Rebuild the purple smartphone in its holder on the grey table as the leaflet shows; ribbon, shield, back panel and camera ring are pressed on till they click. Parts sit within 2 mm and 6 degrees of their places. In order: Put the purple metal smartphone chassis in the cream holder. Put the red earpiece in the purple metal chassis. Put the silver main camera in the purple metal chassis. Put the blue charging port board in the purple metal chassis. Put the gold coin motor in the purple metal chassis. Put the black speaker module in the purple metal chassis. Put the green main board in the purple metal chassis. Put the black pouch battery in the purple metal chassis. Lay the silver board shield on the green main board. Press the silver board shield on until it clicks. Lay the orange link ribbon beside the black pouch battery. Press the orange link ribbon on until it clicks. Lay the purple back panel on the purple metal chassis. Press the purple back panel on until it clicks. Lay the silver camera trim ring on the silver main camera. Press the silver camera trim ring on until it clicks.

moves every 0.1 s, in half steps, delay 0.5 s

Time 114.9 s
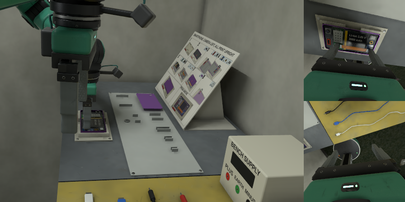C521 R477553361500600500509500400110e441508276 L459609480500600500521501402097e401539549

L498518500
hold
hold
L498508500
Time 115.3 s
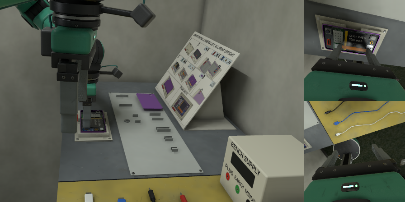C521 R476553361500600500509500400110e441508276 L459610480500600501521501402078e401539549

L500498502
L509482513500506500500
L521470530500514500500
L536472554498532500500
L552482574498552500503
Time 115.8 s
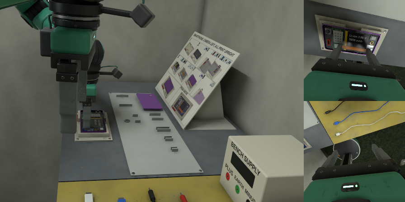C521 R477553361500600500509500400110e441508276 L459610480500600501521501402078e401539549

L561488585500562500500
L565492588500564498500
L564496590500564498500
L564496590500566500500
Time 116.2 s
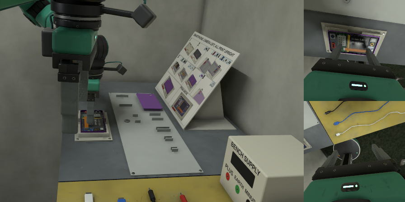C521 R477553361500600500509500400110e441508276 L466606488499600500504500400078e402534553

L564496590500566500500
L564498590500566498503
L564502590502566498500
L563502588502564500500
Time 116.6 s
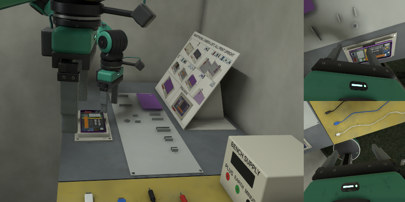C521 R477553361500600500509500400110e441508276 L478605505500600500464500407081e405525558

L561502583500562500500
L558502579500560498500
L547504566502548498500
L535506548502532498500
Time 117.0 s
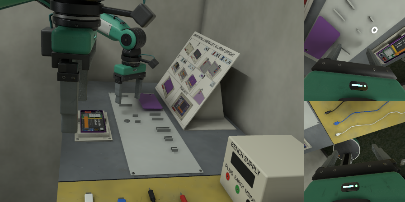C521 R477553361500600500509500400110e441508276 L492605524499600500424499435084e411521558

L519510528502516498500e526498487
L509510513e519502490
L502506504
L498502500500500500500
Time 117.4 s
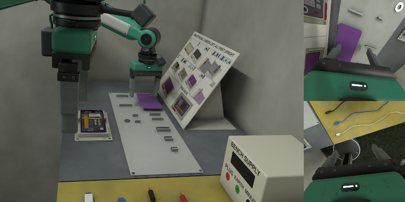C521 R477553361500600500509500400110e441508276 L504606541499600500404499471084e418520555

L498500500
hold
hold
hold
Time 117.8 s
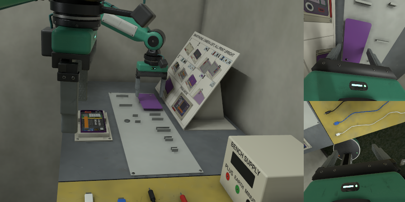C521 R477553361500600500509500400110e441508276 L507608545499600500403499478084e421520553

L498502498
L498506498
L498512498500500498500
L498514498
L498512498
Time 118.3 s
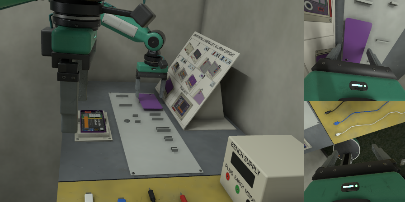C521 R477553361500600500509500400110e441508276 L507609545499600500403499478084e421520553

L498506498
L498502500
hold
hold
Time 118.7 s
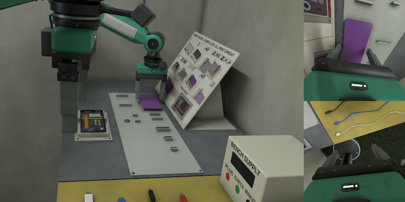C521 R477553361500600500509500400110e441508276 L507611545500600500403500478084e421521553

L498498500500500500488
hold
hold
hold
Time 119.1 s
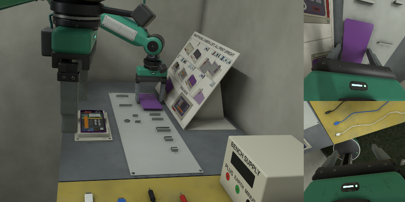C521 R477553361500600500509500400110e441508276 L507612545500600500403500478084e422522552

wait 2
L498490498
L496484496
L489476489
L481474476
L468476458
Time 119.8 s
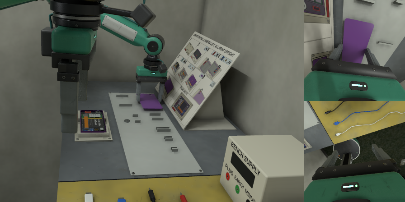C521 R477553361500600500509500400110e441508276 L507612545500600500403500478074e422522552

L456480443
L446486428500502500500
L441490419
L437492414
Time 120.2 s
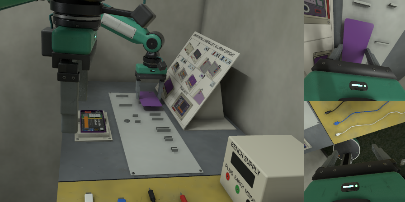C521 R477553361500600500509500400110e441508276 L506608542500600500403500478074e419520554

L435494412
L435496412e490504503
L435498414
L437498414
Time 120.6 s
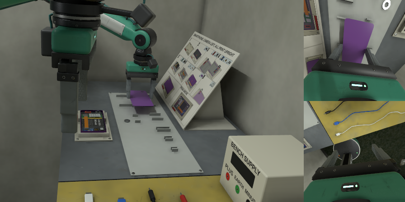C521 R477553361500600500509500400110e441508276 L495605528500600501402500479074e413519558

L437500414
L441502419
L446504428
L457504439
